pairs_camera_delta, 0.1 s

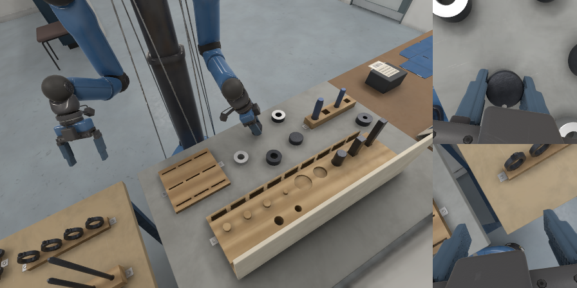R -410 46 725, 17 91 38, -98 18 0, 94. L 167 -68 929, 50 54 68, -3 79 -61, 42. Base. Camera 760, -11 -61 -79

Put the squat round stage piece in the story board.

R: position x=+0 y=+1 z=+0 | L: position x=+26 y=+12 z=-39 rotation rx=-0.1 ry=+0.1 rz=-0.1 grip=-10 | base forward=+0 left=+0 turn_left=+0.0
